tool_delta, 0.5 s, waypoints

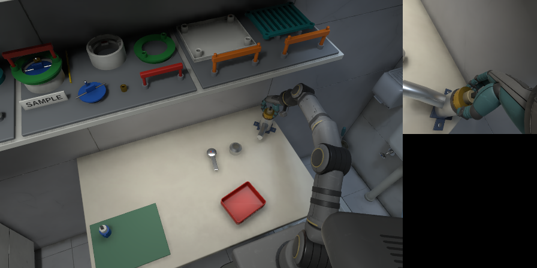R 300 944 790, 2 100 -1, -65 2 76, 39, tips 10 12 104, 20 63 105, 3 64 105. Base. Camera 1053, 1 81 58, 100 -1 0

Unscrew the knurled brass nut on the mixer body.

R499498501498501462485t505530492i498479494m501487496 B500500500
